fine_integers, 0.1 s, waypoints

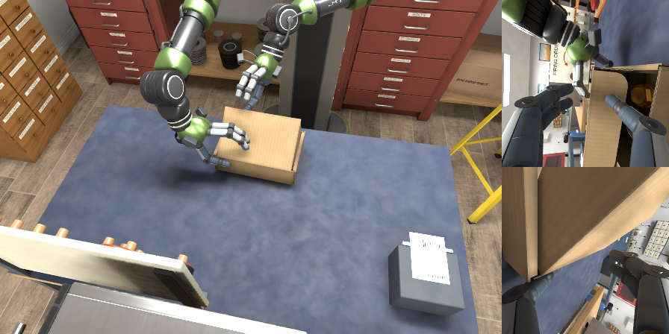R 615 -99 90, -4 84 -55, -27 52 81, 69, tips 0 -44 145, 12 43 147, -12 43 147. L 501 -100 160, 96 -22 -17, -18 -1 -98, 47, tips 0 39 146, 12 -26 147, -12 -25 147. Base. Camera 1080 101 764, -53 -18 -83, -27 96 -4
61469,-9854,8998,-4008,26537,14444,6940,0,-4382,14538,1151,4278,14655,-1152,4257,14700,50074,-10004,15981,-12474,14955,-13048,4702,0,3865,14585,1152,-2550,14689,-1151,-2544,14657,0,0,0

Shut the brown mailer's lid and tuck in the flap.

61411,-9819,8946,-4165,26596,14459,5375,0,-3841,14535,1152,4291,14649,-1152,4249,14707,50994,-10145,15553,-14743,16748,-11981,3872,0,2865,14585,1152,-2504,14683,-1152,-2393,14656,-3,-6,4
